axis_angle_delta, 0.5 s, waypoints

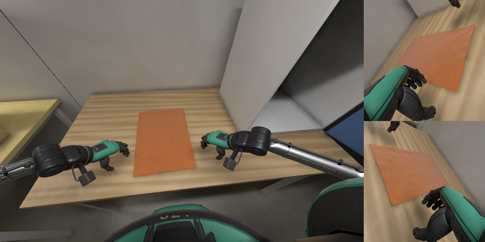R 335 -160 893, 0 1 -100, 79 61 1, 57, tips 15 11 124, 21 83 126, 4 83 125, -13 83 121, -28 85 109. L 334 227 888, -1 0 -100, -80 60 0, 56, tips 15 -11 124, 21 -82 125, 4 -82 125, -13 -83 121, -28 -85 109. Base. Head -6 46. Camera 103 -8 1374, 66 -7 -75, -10 -100 1

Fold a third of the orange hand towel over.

right position: -1.5 5.3 -1.4; rotation: 0.51 -0.63 0.58 5.2; gripper: 5.0; thumb: 0.0 0.3 0.0; index: 0.0 -0.1 0.0; middle: 0.0 -0.1 0.0; ring: 0.0 -0.2 0.0; little: 0.0 0.0 0.0
left position: -2.4 -3.8 -1.6; rotation: -0.56 -0.78 0.29 4.9; gripper: 5.0; thumb: 0.0 -0.2 0.0; index: 0.0 0.1 0.0; middle: 0.0 0.2 0.0; ring: -0.1 0.1 0.1; little: 0.0 0.2 0.0
base: 0.0 0.0 0.0
